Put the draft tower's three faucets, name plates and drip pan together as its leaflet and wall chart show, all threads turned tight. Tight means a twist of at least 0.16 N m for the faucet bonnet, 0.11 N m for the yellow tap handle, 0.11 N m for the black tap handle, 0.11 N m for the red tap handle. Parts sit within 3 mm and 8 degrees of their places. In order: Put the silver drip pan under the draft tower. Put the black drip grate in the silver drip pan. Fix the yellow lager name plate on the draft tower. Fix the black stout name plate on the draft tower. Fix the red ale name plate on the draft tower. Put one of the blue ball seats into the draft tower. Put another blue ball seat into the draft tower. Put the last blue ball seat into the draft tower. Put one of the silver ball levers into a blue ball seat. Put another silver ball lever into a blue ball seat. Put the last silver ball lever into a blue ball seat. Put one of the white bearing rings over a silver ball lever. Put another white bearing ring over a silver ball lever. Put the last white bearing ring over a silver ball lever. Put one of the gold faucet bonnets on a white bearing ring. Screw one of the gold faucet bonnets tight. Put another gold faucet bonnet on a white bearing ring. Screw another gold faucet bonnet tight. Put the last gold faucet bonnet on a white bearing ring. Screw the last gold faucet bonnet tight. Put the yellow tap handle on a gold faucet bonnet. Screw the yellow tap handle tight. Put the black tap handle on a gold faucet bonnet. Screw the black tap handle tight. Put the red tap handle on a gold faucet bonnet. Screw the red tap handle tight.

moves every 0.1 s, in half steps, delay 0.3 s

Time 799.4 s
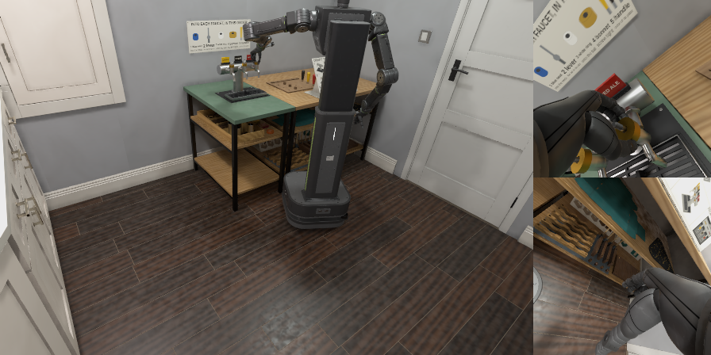C533 R682715761519598495476510597081t513490603i518589604m503590605r489590602l476588586e684611695 L494632834500600500568500427028t513481604i520440605m505441605r492467551l483467546e487570746

L502500496500622500500
L502498496502620499500
L500498497503616500500
L502498499503616500500t503476492i498516496m500514495r500499499l500499499
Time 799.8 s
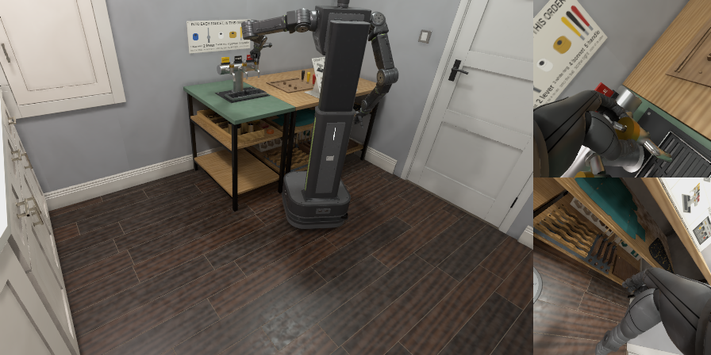C533 R682715761519598495476510597081t513490603i518589604m503590605r489590602l476588586e684611695 L495632833500600498520498402028t512480604i520439605m504440605r492467549l482466544e485566741

L502498499502622499500
L503498498503628498500
L505498496504600495500
Lr500499499l500499500
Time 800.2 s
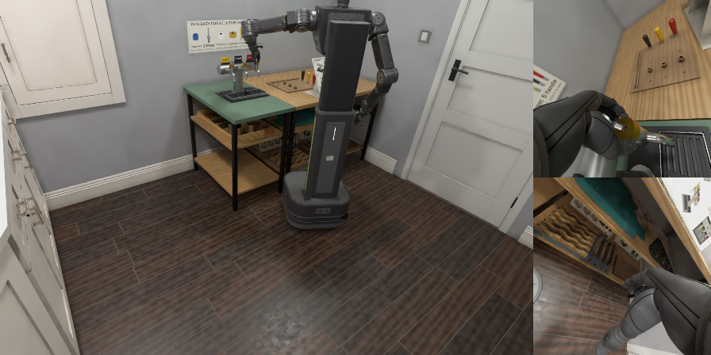C533 R682715761519598495476510597081t513490603i518589604m503590605r489590602l476588586e684611695 L494632834499600499462498407028t513480604i520439605m504440605r492466548l482466543e485566742

L505498496
hold
hold
hold
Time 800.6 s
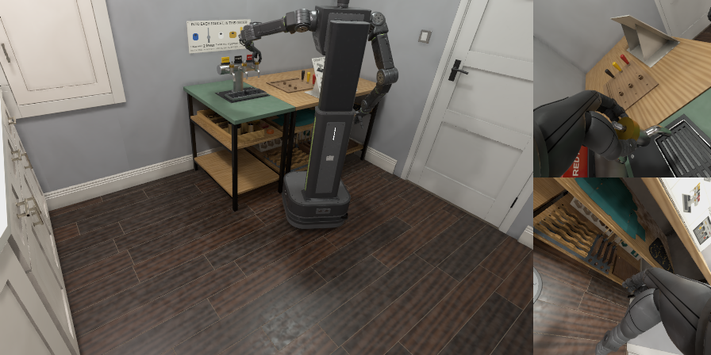C533 R682715761519598495476510597081t513490603i518589604m503590605r489590602l476588586e684611695 L494632834501600501421501438028t513480604i520439605m504440605r492465547l482465543e489571751

Lt501486497i499509498m501508498r500499500
Lt500499500i500501500m500501500r500499500
Lt500501500i500499500m500499500r500501500
Lt500501500i500498500m500498500r500501500
Lt501501500i500498500m500498500
Lt501502500i500497500m500498500
